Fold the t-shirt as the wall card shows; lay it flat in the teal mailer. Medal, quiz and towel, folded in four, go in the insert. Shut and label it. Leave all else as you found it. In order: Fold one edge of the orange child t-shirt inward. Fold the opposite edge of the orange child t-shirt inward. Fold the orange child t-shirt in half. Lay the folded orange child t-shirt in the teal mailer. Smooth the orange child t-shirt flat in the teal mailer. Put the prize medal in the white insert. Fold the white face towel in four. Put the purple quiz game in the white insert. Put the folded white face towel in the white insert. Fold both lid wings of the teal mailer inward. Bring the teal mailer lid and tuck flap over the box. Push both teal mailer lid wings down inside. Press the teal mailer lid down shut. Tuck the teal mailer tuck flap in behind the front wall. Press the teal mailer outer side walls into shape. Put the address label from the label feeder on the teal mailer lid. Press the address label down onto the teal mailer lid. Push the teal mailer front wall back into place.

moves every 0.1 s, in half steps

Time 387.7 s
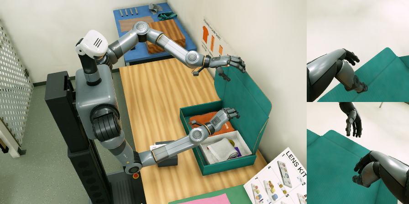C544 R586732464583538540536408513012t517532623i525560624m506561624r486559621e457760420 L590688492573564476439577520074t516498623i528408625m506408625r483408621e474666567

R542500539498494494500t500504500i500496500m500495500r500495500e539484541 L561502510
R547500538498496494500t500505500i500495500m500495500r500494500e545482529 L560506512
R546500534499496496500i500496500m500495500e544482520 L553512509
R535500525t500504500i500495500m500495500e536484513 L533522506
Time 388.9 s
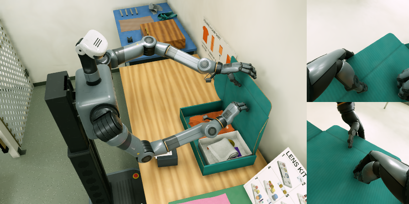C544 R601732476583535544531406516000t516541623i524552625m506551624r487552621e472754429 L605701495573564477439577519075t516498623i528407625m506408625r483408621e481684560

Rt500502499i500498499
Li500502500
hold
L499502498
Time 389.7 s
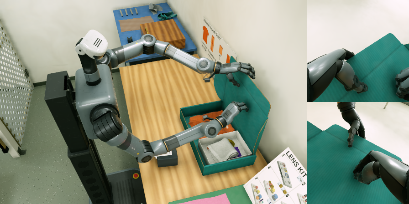C544 R601732476583535544531406516000t516541623i524552625m506551625r487551621e472754429 L603701494573564477439576520074t516498623i528408625m506408625r483408621e481682561

L490496497
L489498498
L489498498
R503502500500500500500t501503499 L488498496i500500501
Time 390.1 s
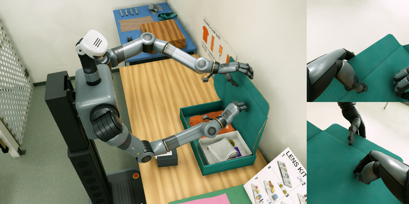C544 R601732476583535544531406516000t516541623i524552625m506551625r487550620e471754429 L601700494573565477438576520074t516498623i528409625m506408625r483408621e480680563

R503502500 L489498495i500500501
Rr500502501 L490500497i500501500
L489500498i500501499
L488500496
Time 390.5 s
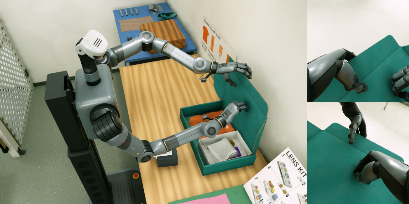C544 R600731476583534543531406516000t516541623i524552625m506550624r487549620e471754429 L598700493573565477438576519074t516498623i528408624m506408625r483408621e479679564

L488502496i500501500
Ri500497499 L488504496
L489502495
L490502497i500503501
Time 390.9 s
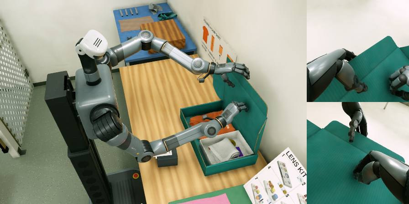C544 R601732476583535543531406516000t516541623i524552624m506550624r487549620e471754429 L596700493573564477439576519075t516498623i528407624m506408625r483408621e478678565

L489504495
L488504496
L488504496
L490504497i500504500
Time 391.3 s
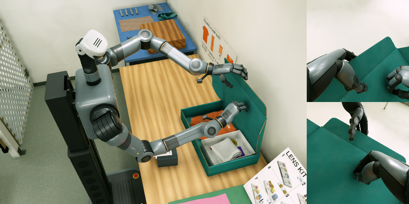C544 R600732476583535543531406516000t516541623i524552624m506550624r487549620e471754429 L594700492573564477439576519075t516498623i528407625m506408625r483408621e477677566

L490504497e497490502
L489506498i500504500e497490502
Rm500501500 L488506496e495498506
L489506498
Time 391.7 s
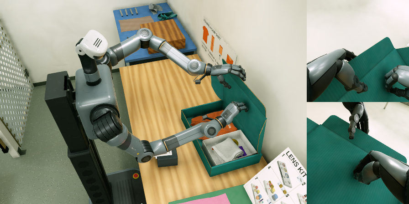C544 R601732476583535543531406516000t516540623i524552624m506549624r487549620e471754429 L591701492573564477439576519074t516498623i528408624m506408625r483408621e476676567

L489506498i500503501
L489508498
L489508498
L489508498
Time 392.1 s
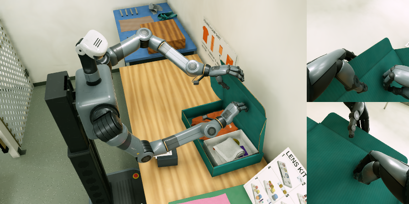C544 R601732476583535543531406516000t517540623i524552624m506549623r487549620e471754429 L589702491573564477439576519075t516498623i528406625m506408625r483408621e475676568

L490510497i499505501
L492512499i499506501
L490512500
L489514498
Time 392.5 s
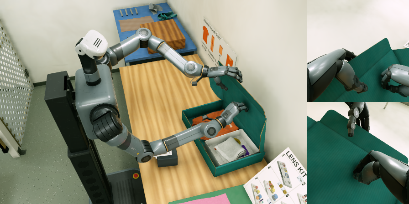C544 R600732476583535543531406516000t517540623i524552624m506548623r487550620e471754429 L587703491573564477439577519075t516498623i528406625m506408625r483408621e475676569

L492514499i499507501
L494516499
Rm500502501 L494518499i499508501
L493520500
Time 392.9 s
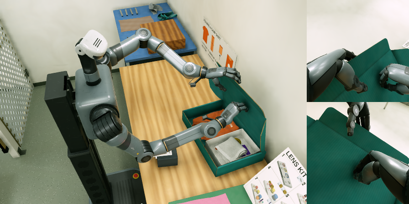C544 R600732476583535543531406516000t517540623i524551624m506548623r487550620e471754429 L585704490573564477439577519075t516498623i528406625m506408625r483408621e474677569

L493522500501500502500i499509501
R503502500 L504500502500500500500
L510496503500500500500i499509501
hold
